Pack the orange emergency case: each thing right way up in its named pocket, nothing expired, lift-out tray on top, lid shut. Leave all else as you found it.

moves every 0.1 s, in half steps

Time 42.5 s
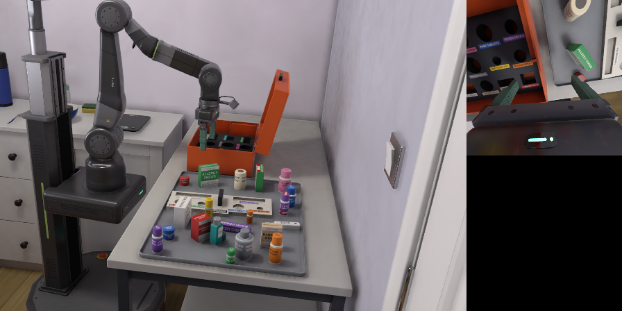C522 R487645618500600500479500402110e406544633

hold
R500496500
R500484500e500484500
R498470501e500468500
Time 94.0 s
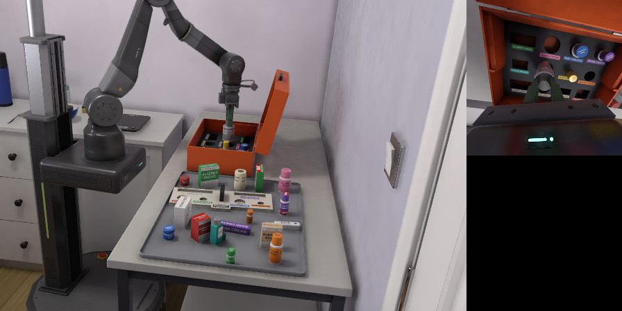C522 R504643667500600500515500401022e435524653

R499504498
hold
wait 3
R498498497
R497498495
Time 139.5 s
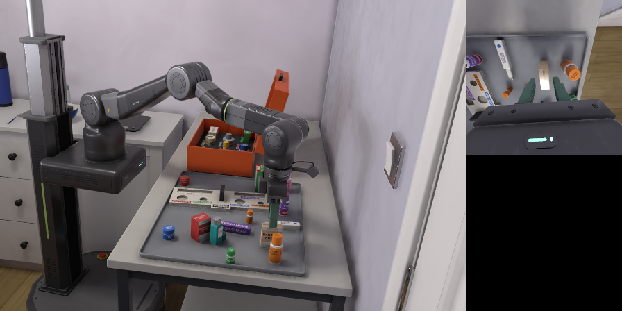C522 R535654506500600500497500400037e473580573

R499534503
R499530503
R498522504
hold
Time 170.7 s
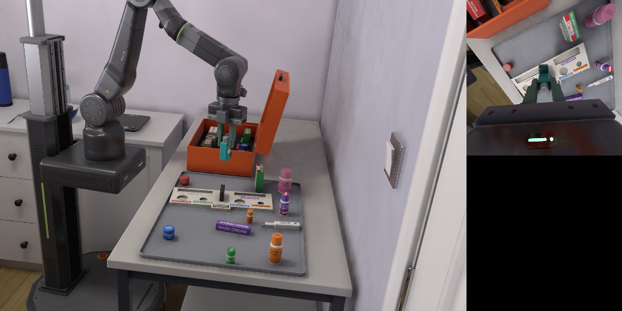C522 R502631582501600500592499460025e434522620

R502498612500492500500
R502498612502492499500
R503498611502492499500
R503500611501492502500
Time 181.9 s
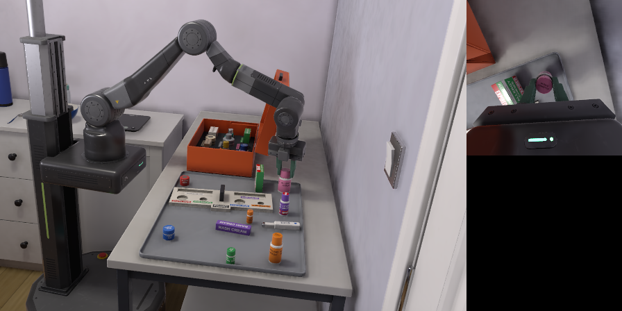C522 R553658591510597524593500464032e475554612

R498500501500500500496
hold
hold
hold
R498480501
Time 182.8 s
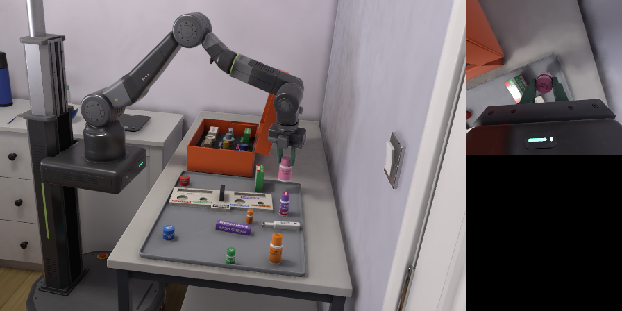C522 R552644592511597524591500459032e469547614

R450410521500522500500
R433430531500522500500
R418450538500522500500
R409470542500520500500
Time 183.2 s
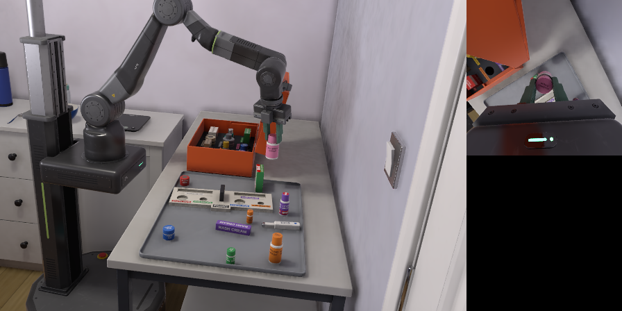C522 R538629598515597521583499444032e452532620

R406484544500520500500
R409494554501520502500
R418496565501520502500
R437498580500520500500
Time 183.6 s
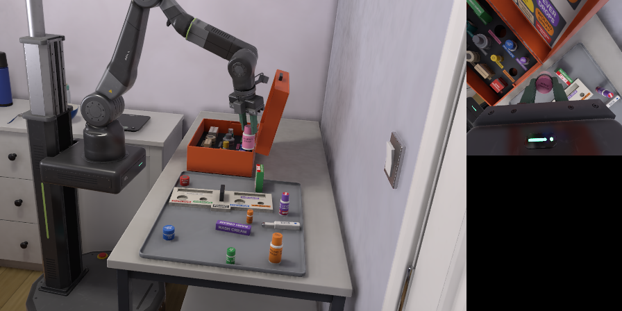C522 R519627609518597519573500432032e434522627

R458498593500520500500
R481498600501518502500
R499498604501518502500
R514502605502516499500
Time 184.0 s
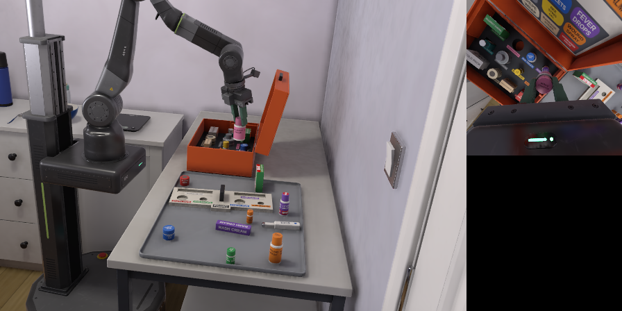C522 R515627630520597516563500422032e427519634

R520504604502514499500
R521510601500514500500
R521518598500516500500
R521532589502520499500
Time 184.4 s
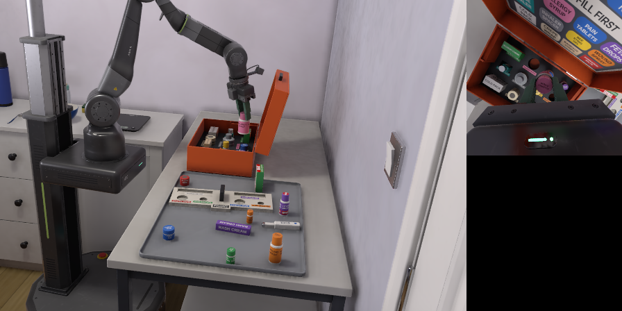C522 R519630653522597513553499416032e430520642

R516544573502522499500
R510552545502518499500
R502550520502514499500
R499540503
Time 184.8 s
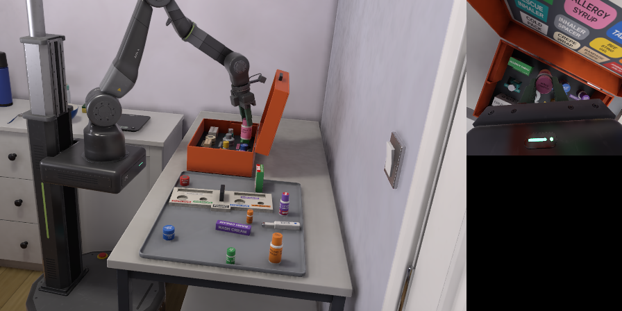C522 R522640664524597511541500409032e437524649

R497530499
R496516498
hold
hold
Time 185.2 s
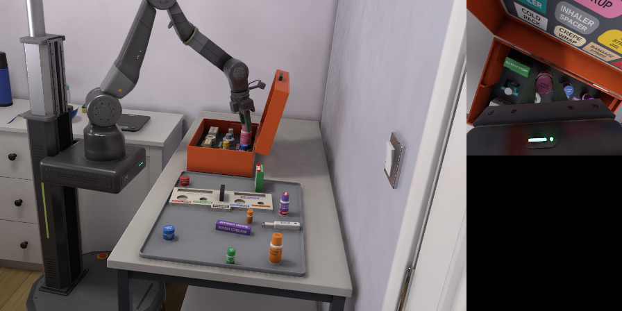C522 R522645664524596511541500409032e440525650

hold
hold
R499498498
hold
R498498497
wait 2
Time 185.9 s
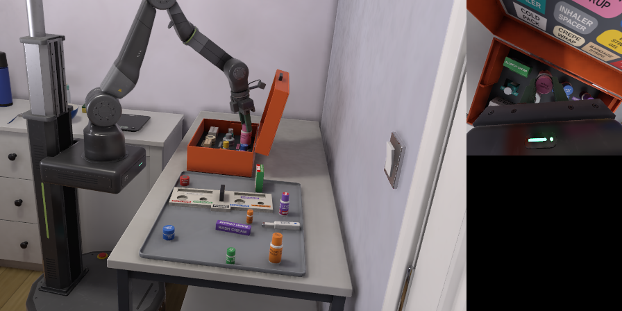C522 R522645663524596511541500409032e440525650

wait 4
R500506500
R501514502
R498516501
R497514499
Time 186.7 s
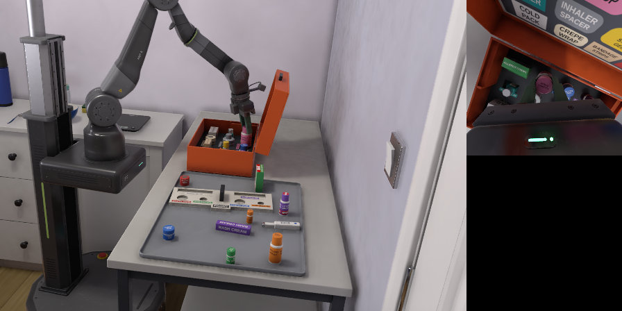C522 R522647664524597511541500409032e441526651

R497514499
R497518499
R497524499
R499528498
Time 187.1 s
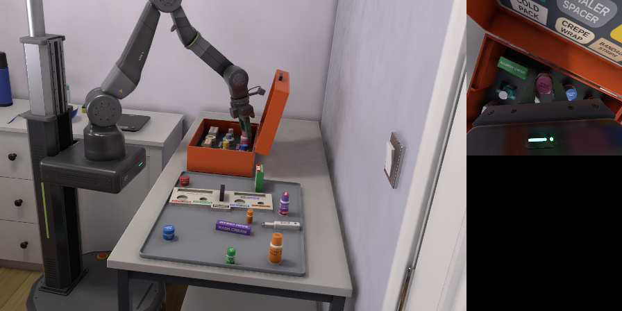C522 R522651664524596511541500409032e444528652

R499528498
R497522499
R497512499
hold
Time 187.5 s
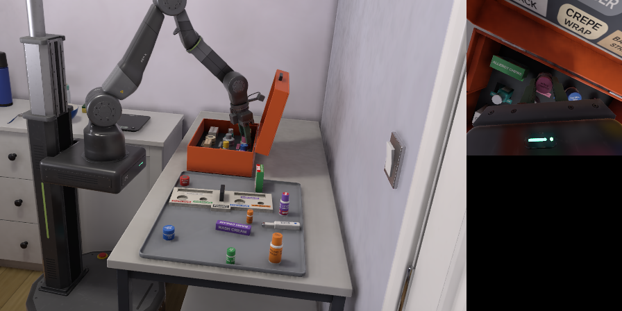C522 R522657664524596511541500409032e447530653

hold
R497498499500502500510
R497498499500502500507
hold
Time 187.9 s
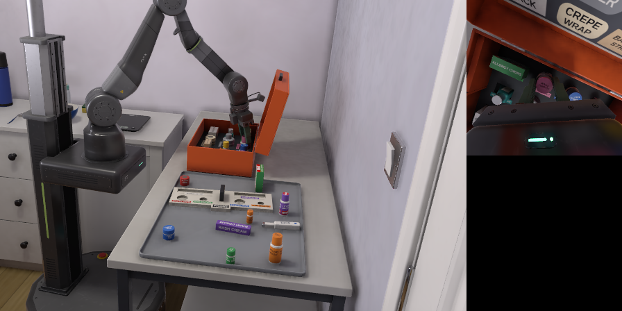C522 R522657664524597511540500408042e447530653

R499498498
hold
hold
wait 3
R497478499
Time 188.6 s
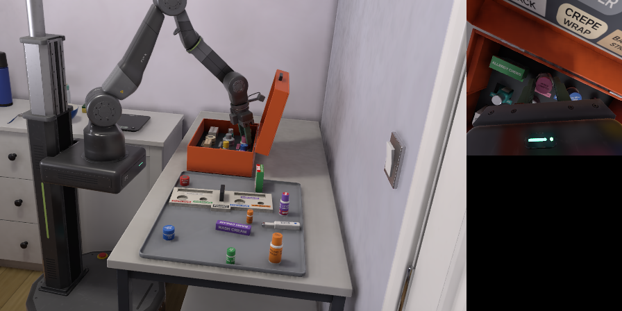C522 R522657664524597511540500408039e447530653

R498454497500502500503
R494430481500512500500
R488420459500524500500
R483432429500528500500
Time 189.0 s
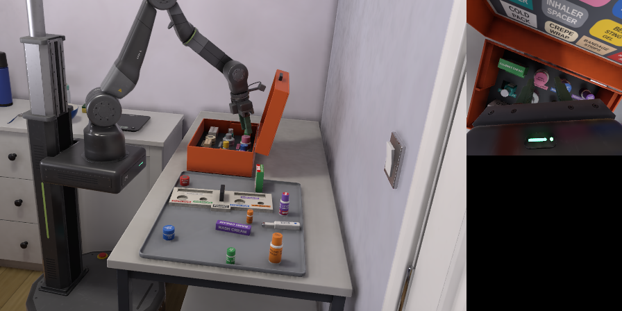C522 R521644660525597508532500405042e438525649

R479452406500526500500
R476472394500522500500
R474484390500520500500
R474494390500520500500
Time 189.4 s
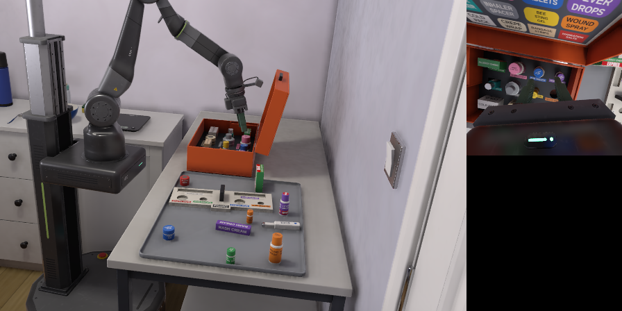C522 R517636638526596505515501401042e431520640

R477498391498520501500
R483498390498520501500
R490498389497522499500
R498500386499522498500
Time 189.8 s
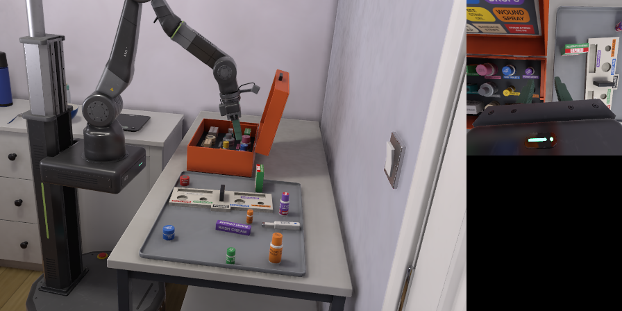C522 R513636614526597500499500400042e429520632

R502500386500522500500
R507500388498522501500
R514500391498522501500
R518500391500520500500
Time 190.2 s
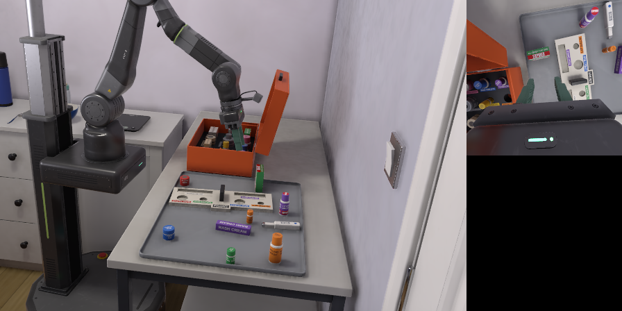C522 R515636590526597496483501401042e435522624

R523498390499520498500
R523498390497522499500
R524498392498522501500
R524500392500522500500
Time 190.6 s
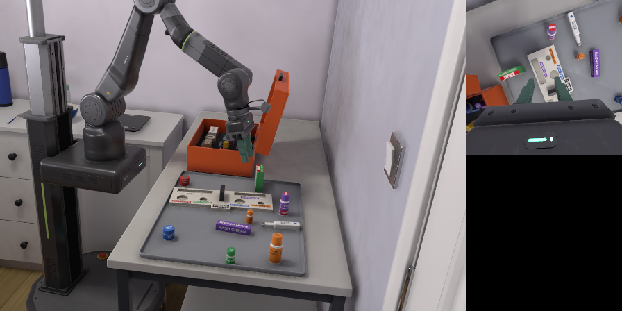C522 R520636566524597492468501405042e442527614

R524500392499520498500
R522498393497520499500
R522498393498522501500
R522498393500522500500
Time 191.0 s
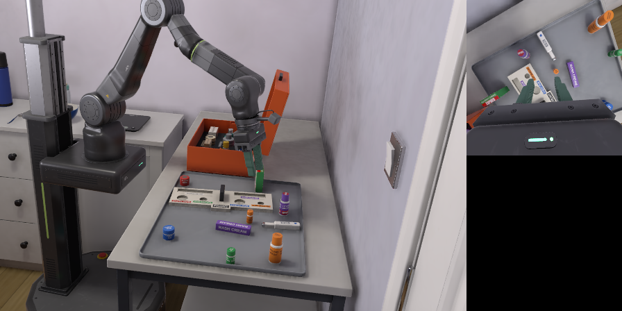C522 R526636542523597488453500412042e450535602

R522498393499520498500
R522498393499518498500
R522500393500518500500
R524502392500518500500
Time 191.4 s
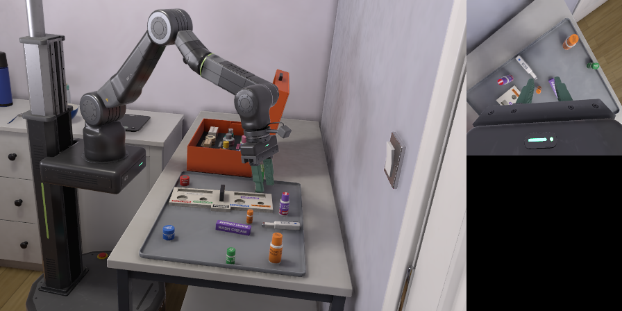C522 R531637519521597486441501419042e457547589

R525506394497518499500
R521512396497520499500
R519518404499522498500
R516528427499524498500
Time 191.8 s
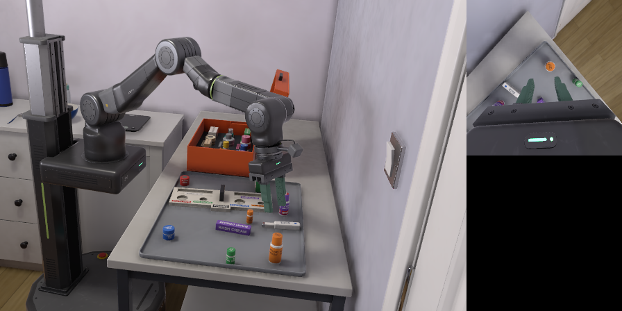C522 R536640496519597483430501429042e465565575

R510534453497522499500
R504532479498514501500
R500526496500506500500
R499514503499502498500
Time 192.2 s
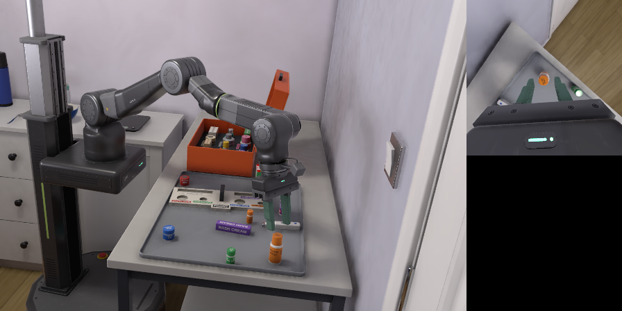C522 R537647489516597481422500437042e468576571

hold
hold
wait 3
R498496504
R499496505
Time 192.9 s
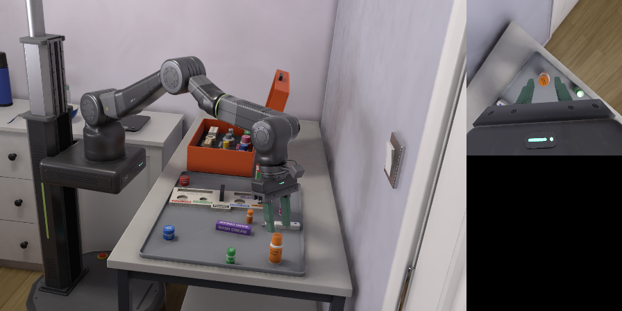C522 R537648490517597480422500437042e468575571

hold
hold
hold
R499512503
R500526504
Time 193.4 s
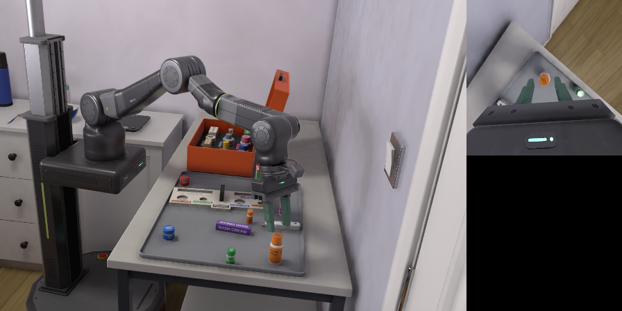C522 R537648490517597480422501437042e468575571

R501534506
R500532504
R499528503
R497524502
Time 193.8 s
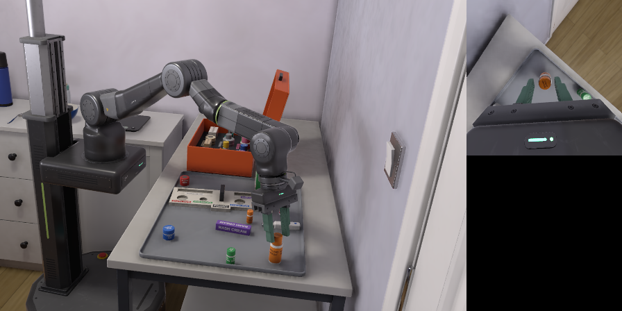C522 R538656490517597480422500437042e470577571

R498512504
R498502504
hold
R498498501500500500496
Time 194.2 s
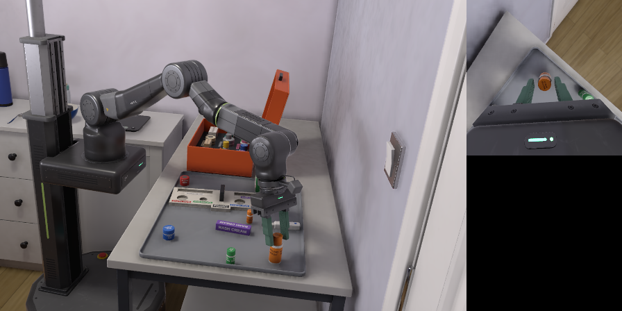C522 R538658490517597480422500437042e470578571

hold
hold
hold
R499498503500500500496
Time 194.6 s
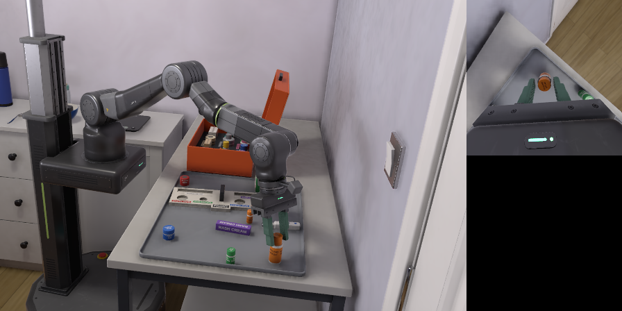C522 R538658490517597480422501437038e470578571

hold
R499498503500500500496
hold
R498496504500500500496
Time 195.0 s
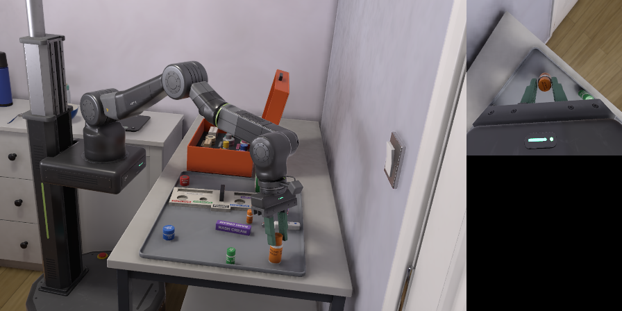C522 R538658490516597480422501437030e470578571

hold
R498498501500500500496
R498498501
hold
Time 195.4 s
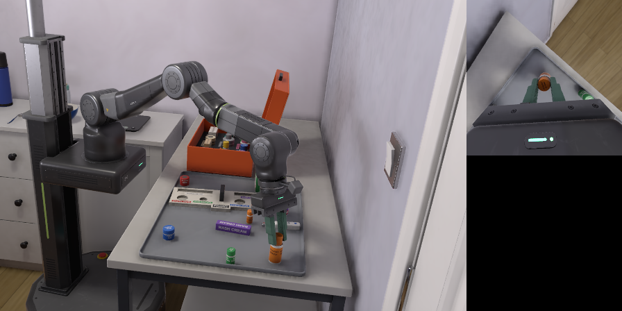C522 R538658490516597481422501437024e470578571

hold
R499478503498500501496
R498454504
R496422509499500498500
R494402517
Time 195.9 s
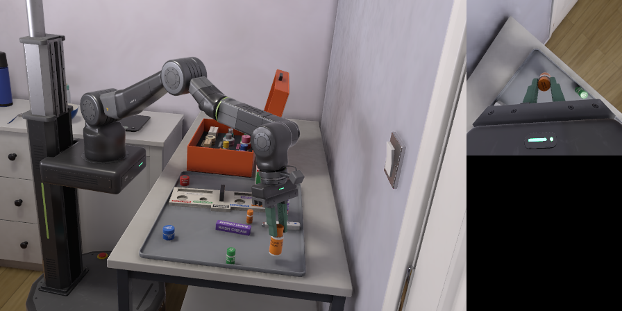C522 R538649491516597480422500437024e468574572

R491394533
R486402552
R479418572
R476436587
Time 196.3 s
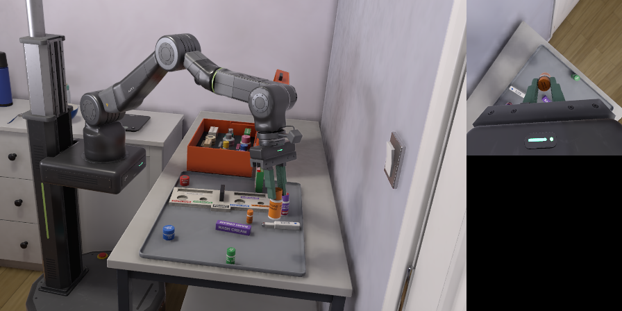C522 R535629501517596480422500438024e463558580

R474456600
R472472605
R472484608
R470492609
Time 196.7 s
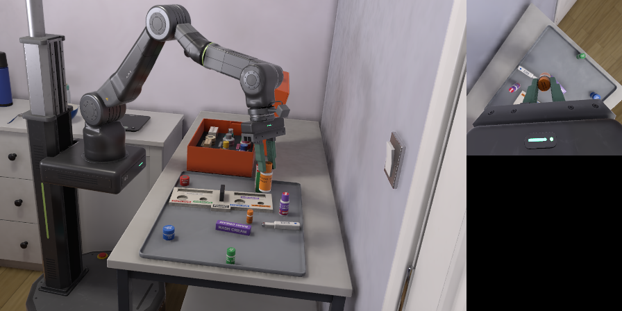C522 R529622523517596479422500437024e454541595

R470496609
R470498609
R470498609
R470498609
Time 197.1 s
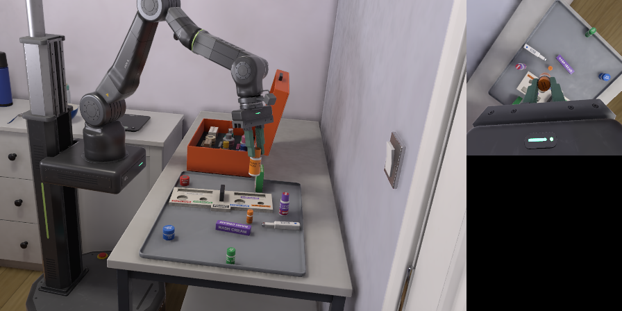C522 R523622546517596479422500437024e445530609

R471498611
R470498609
R470500609
R472500608
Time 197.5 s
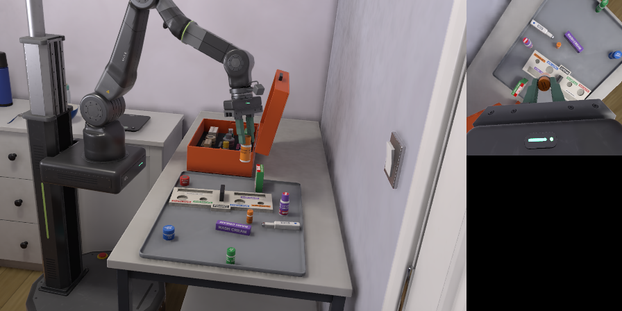C522 R517622569517596479422500438024e435523620

R472498608
R470498609
R469498607
R469500607
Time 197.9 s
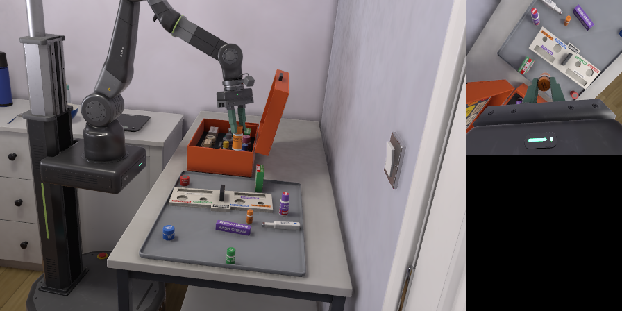C522 R511622593517596479422500438024e426519630

R471504606
R472510608
R472520605
R474530600
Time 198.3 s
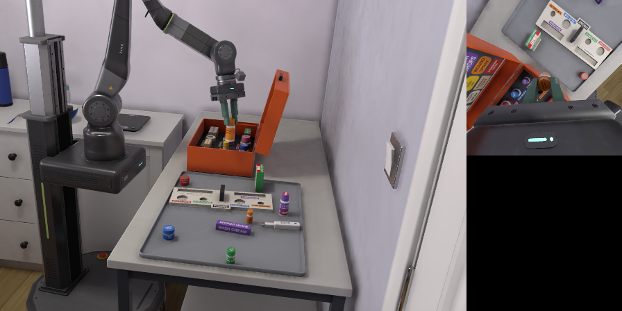C522 R505625616517596479422500438024e419517636

R478550586
R481564568
R489566541
R494560517
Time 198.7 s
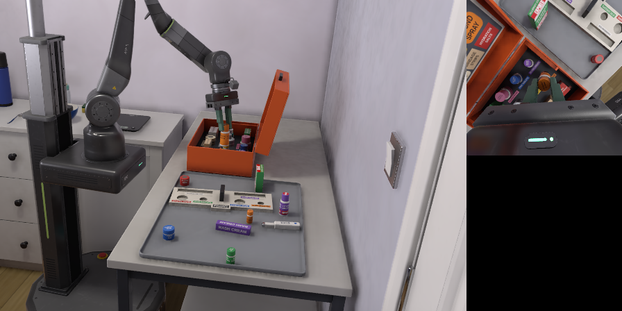C522 R501637631517596479422500437024e424518641

R498548504
R500534500
R499516498
hold
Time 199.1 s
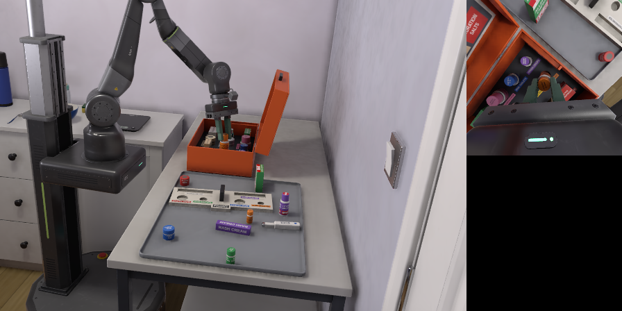C522 R501645631517596480422500438024e430520643

R497498499
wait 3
R499500498
R500500496
hold
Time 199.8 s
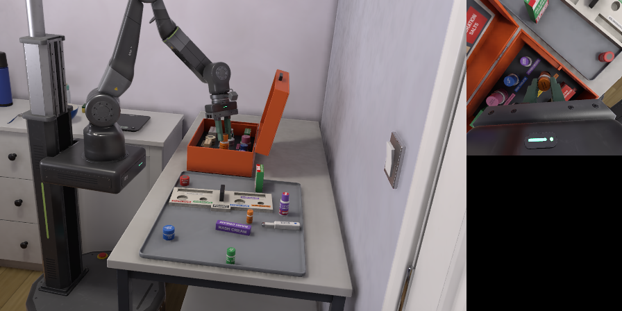C522 R501645631517596480422500437024e430520643

hold
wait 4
R497506499
R498514501
R500516500
